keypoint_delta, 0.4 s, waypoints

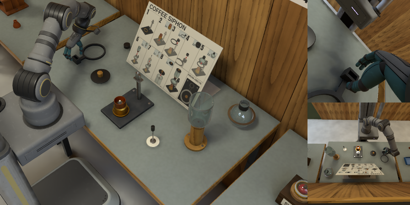R -365 1137 1264, 0 100 0, -74 0 -68, 45, tips 13 10 105, 18 67 105, 4 68 105. Base. Camera 1178, 0 76 65, 100 0 0

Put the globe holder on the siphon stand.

R501518500472500474528500526t500516500i500488500m500488500
